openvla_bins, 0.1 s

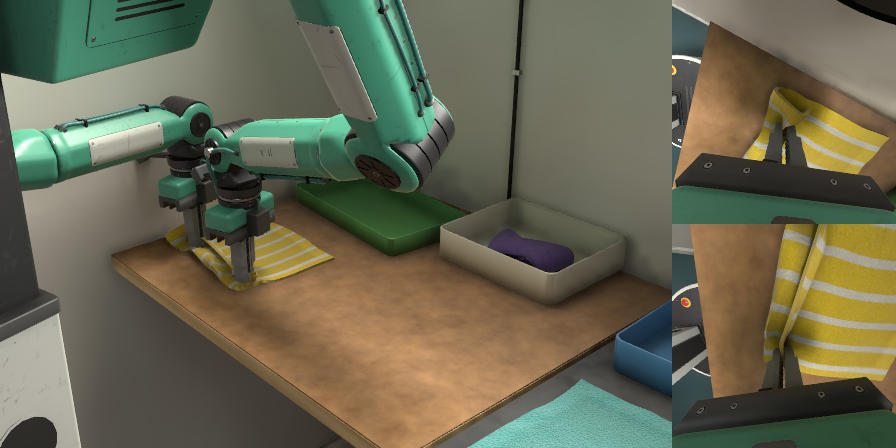R -143 76 1363, 2 92 40, 55 -34 76, 4. L -235 24 1485, 4 91 41, 55 -36 75, 6. Base. Camera 639, -2 -91 -41

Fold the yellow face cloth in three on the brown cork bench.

131 121 129 128 128 128 15 131 122 128 128 128 128 17 128 128 128
